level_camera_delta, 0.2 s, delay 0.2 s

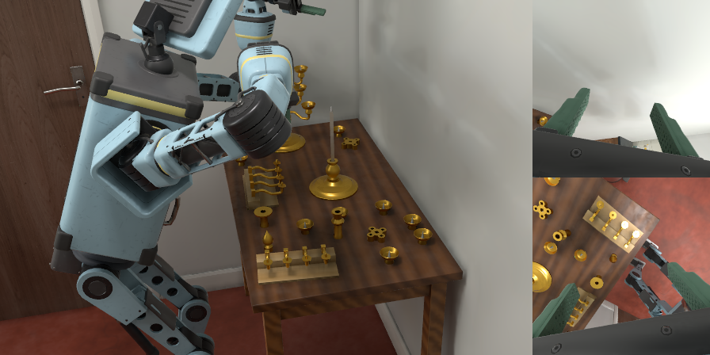R -40 672 1334, 0 100 0, -59 0 -81, 110. L 117 481 1830, 88 14 -45, -13 -86 -50, 76. Base. Camera 1055, -4 50 87, 100 8 0

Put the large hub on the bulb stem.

R500500500 L528618533525469514500 B500500500
